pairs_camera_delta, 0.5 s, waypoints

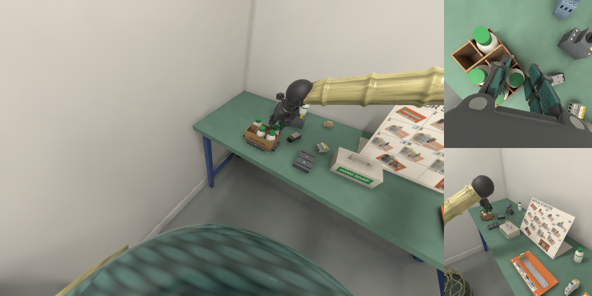R 264 -115 718, 1 30 95, 100 2 -2, 37. Base. Camera 556, 0 -68 -73

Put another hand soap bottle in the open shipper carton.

position x=+15 y=-19 z=-29 rotation rx=+0.1 ry=+0.1 rz=-0.1 grip=-2 | base forward=+0 left=+0 turn_left=+0.0
